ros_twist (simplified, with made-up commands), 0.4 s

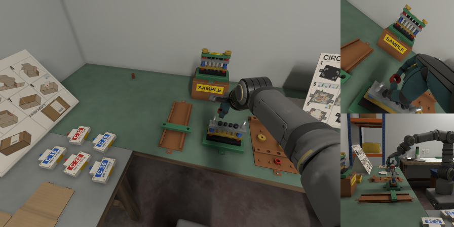R 477 100 947, 5 18 -98, 100 -8 4, 8, tips 14 24 90, 15 52 91, 6 37 54. Base. Camera 20 178 1345, 71 17 -69, 23 -97 0

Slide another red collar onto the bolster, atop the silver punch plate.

twist: {linear: {x: -0.007, y: 0.016, z: -0.023}, angular: {x: 0.01, y: 0.00, z: 0.07}}
gripper: {position: 0.000}
thumb: {thumb_x: 0.000, thumb_y: 0.000, thumb_z: 0.000}
index: {index_x: 0.000, index_y: 0.000, index_z: 0.000}
middle: {middle_x: 0.000, middle_y: 0.000, middle_z: 0.000}
cmd_vel: {linear: {x: 0.000, y: 0.000}, angular: {z: 0.000}}
